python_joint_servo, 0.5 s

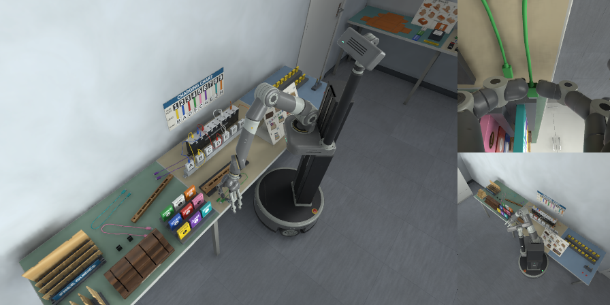R joints -26 47 14 108 117 -2 139, 542 405 39, 27 34 -90, -74 67 3, 8, tips 0 -19 158, 30 99 175, 0 13 161, -30 106 172. Torso joints 797. Base. Camera 493 1219 1442, 2 -65 -76, -100 -3 0
arm.servo_j([-0.453, 0.814, 0.239, 1.893, 2.049, -0.042, 2.426])
arm.gripper.move(0.008)
arm.move_thumb(0.000, -0.019, 0.158)
arm.move_index(0.030, 0.099, 0.175)
arm.move_middle(0.000, 0.013, 0.161)
arm.move_ring(-0.030, 0.106, 0.172)
torso.move(0.797)
base.move(0.000, 0.000, 0.000)

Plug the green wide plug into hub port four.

arm.servo_j([-0.528, 0.515, 0.273, 1.996, 2.027, -0.325, 2.436])
arm.gripper.move(0.000)
arm.move_thumb(0.000, -0.007, 0.152)
arm.move_index(0.030, 0.093, 0.177)
arm.move_middle(0.000, -0.005, 0.150)
arm.move_ring(-0.030, 0.108, 0.170)
